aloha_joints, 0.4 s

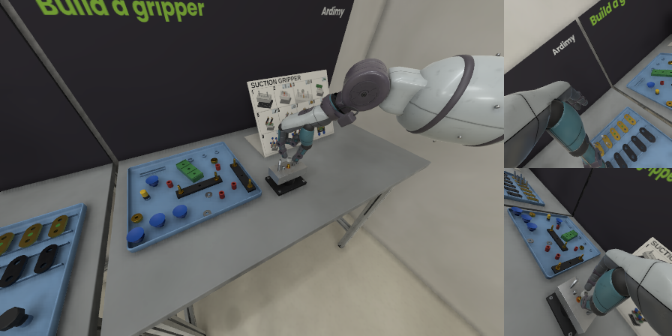R joints 128 76 -90 127 88 -56 12, 617 -249 121, 1 2 -100, 75 66 2, 4, tips 21 41 154, 24 76 155, 9 55 86. L joints 44 81 37 116 88 -104 21, 505 547 357, 0 0 -100, -100 0 0, 119, tips 21 14 152, 30 -130 154, 6 -130 154. Torso joints 368. Base. Head -15 42. Camera 237 -22 445, 72 -19 -67, -26 -97 0
[0.763, 1.416, 0.651, 2.020, 1.532, -1.814, 0.364, 1.00, 0.021, 0.014, 0.152, 0.030, -0.130, 0.154, 0.006, -0.130, 0.154, 2.236, 1.318, -1.569, 2.210, 1.531, -0.985, 0.208, 0.03, 0.021, 0.041, 0.154, 0.024, 0.076, 0.155, 0.009, 0.055, 0.086, 0.368, 0.000, 0.000, 0.000, -0.260, 0.728]

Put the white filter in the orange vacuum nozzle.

[0.762, 1.417, 0.651, 2.020, 1.532, -1.814, 0.364, 1.00, 0.021, 0.014, 0.152, 0.030, -0.130, 0.154, 0.006, -0.130, 0.154, 2.222, 1.318, -1.574, 2.214, 1.511, -0.980, 0.207, 0.00, 0.021, 0.045, 0.153, 0.024, 0.072, 0.154, 0.009, 0.055, 0.087, 0.368, 0.000, 0.000, 0.000, -0.258, 0.727]
